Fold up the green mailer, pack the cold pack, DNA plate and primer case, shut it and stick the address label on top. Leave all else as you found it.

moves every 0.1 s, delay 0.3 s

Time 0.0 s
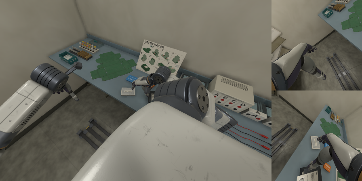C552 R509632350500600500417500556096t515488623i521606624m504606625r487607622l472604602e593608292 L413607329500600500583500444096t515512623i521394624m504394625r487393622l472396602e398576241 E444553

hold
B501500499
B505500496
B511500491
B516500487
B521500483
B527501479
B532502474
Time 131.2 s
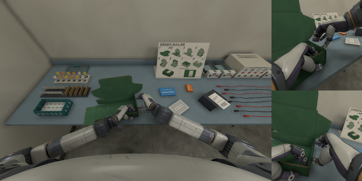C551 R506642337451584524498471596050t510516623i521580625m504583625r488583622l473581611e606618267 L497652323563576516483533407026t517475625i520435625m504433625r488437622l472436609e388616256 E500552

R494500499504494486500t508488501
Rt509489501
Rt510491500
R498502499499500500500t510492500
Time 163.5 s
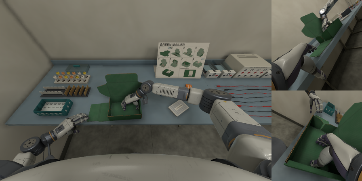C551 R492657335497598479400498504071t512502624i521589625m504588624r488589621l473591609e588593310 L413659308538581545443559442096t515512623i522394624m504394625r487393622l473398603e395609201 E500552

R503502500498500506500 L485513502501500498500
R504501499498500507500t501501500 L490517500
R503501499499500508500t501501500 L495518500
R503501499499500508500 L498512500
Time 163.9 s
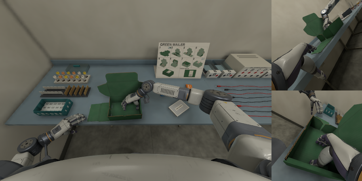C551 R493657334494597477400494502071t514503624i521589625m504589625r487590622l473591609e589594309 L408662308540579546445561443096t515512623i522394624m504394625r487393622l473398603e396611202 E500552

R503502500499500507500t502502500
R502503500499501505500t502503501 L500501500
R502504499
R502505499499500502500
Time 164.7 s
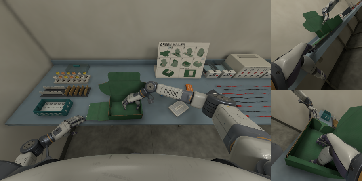C551 R493655335484596477401484502071t515503625i521589625m504589625r487590622l473591609e592597305 L405667308541579546445562444096t515512623i522394624m504394625r487393622l473398603e397614205 E500552

hold
Rt502505500
hold
Rt502506500 L500500500
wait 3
Rt502507500 L505502505499504495500
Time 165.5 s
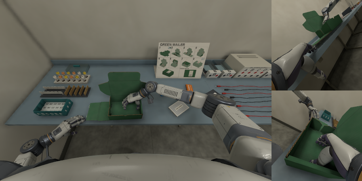C551 R493655335484596477401484502071t515503624i521589625m504589625r487590622l473591609e592597305 L405667308541579546445562444096t515512623i522394624m504394625r487393622l473398603e397614205 E500552

L510503510497508489500
L511502511496510488500
L510502508496508491500
Rt500502500 L509501504497505495500
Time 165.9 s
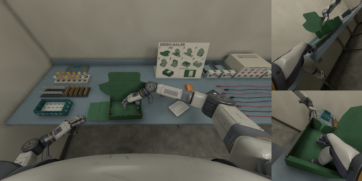C551 R493655335484596477401484502070t515504624i521589625m504589625r487590622l473591609e592597306 L406667308544578545445563444096t515512623i522394624m504394625r487393622l473398603e397614207 E500552

L507500501e496499503
R501506499499500498500t499500500 L504500500
R499509499499500493500t499500501
R498511500499500491500t499499501 L502500501
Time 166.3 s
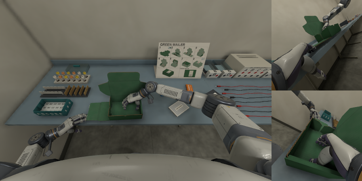C551 R493655335484596477401484502066t517508624i521589625m504589625r487590622l473591609e592597305 L411668311559573535448567447096t515512623i521394624m504394625r487393622l473398603e394617215 E500552

R499512500499501491500t499499501
R501514496499500493500t498499500 Lm501499500
R503515493499500496500t498498500e498500501 L502500502
R504515492t497498500 L504494502
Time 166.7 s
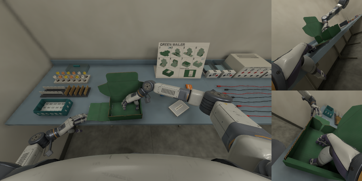C551 R493656335492597477400492502067t517507625i521589625m504589625r487590622l473591609e589595308 L412667311559573535448567447096t515512623i521394624m504394625r487393622l473398603e393616215 E500552

L506488502
Rm501501501r501501501 L508485501m501498500
L509485502
Rt500498499m501501502 L510485502
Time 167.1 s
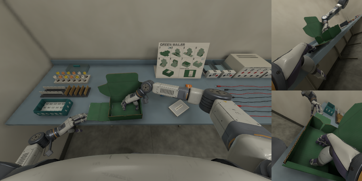C551 R492657334497598478400498504068t515506625i521589625m503589624r487589621l473591609e588593310 L413666311559573535449567447096t515512623i521395624m504394625r487393622l473398603e394616215 E500552

Rr501500501 L510485502499501501500i500499500
L510485502498501502500m502500500
Rt500497500 L510485502498500502500
L511486502e494491494
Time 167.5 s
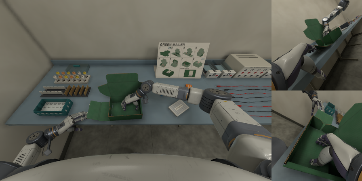C551 R492657334497598478400498503068t514505624i521589625m504589625r488590621l473591609e588593310 L416659311559573535449567447096t515512623i521394624m504393625r487393622l473398603e393614212 E500552

Rt501497500 L510487502499500501500i500499500e494491495
Rr500499500 L507492501
Rt501496500m499500502 Lm499500500
Lm499500500
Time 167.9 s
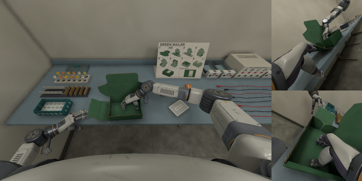C551 R492657334496598478400497504069t514505624i521589625m504589625r488590622l473591609e588593310 L420654311557575534447565445096t515512623i521395625m505394625r487393622l473398603e391611209 E500552

Li500498499
hold
Rt502496500m500501502
L502499503499501502500t500497501i501502501m500501500r500502500l499500500
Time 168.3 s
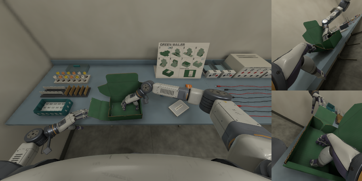C551 R492657334496597478400497503069t514505624i521589625m504589625r488590622l473591609e588593310 L421652311557575533447565445096t515512623i521396625m504393625r487393622l473397603e390610208 E500552

L505497505499502505500t500493502i500505502m500503500
L508495507499503507500t500486504i500511503m500505501r500504500l500501501
Rt503496500m500502502 L509494507499503507500t500476504i500515503m500508501
L509494507498503507500t500479503i500513501r500505500l500502501
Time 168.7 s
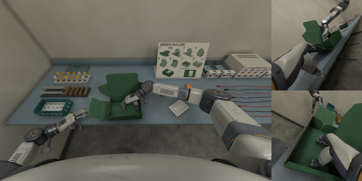C551 R492657334496597478400497503069t514505624i521589625m504589625r488590622l473591609e588593310 L422652312556576533445563445096t515511623i521396625m504394625r487395622l472398604e390609209 E500552

L509495507498504507500t501478501i500512500m500506500
Rt503496501 L510496507499505506500t501491500i500505499r500505500l500504502
Rt502497501m500502503 L509497508500505505500t500490499i500506499m500504499
Rt501498501r499499500 L509498508500506504500t500499498i500502499r500505500l500504502
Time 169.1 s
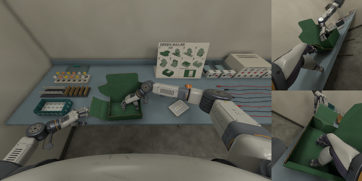C551 R492657334496597478400497503070t515504624i521589625m504589625r488590622l473591609e588593310 L425649314549582529437556447065t515487628i521413628m504403626r487400622l472400605e385606211 E500552

Rt501498500 L509499508501507503500t500492497i500506499m500505499
L510499507501507502500t499512498i500502499m500514500r500516500l500510503
L509499507500507502500t499521498i500489499m500504500r500503500l500503501
Rt501498499r501501500 L509499507500507503500t499518499i500491500m500505500r500503500l500504501
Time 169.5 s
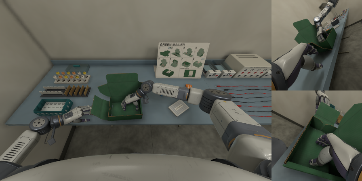C551 R492657334496597478400497503070t516503625i521589625m504589625r487589622l473591609e588593310 L429648316546585525429552452048t516477627i521419626m504408626r487405622l472404607e381604216 E500552

L509500508501507503500t500510499i500493499m500499499r500497499l501501500e493497516
L509499507501506502500t500500499i500501500m500502500r500502500l500502501
Rt500499500m500503502 L509498508501506499500t500498500m500501500r500502500
Rt500499500 L509498507502507497500t500497500m500502500r500505500l500503500
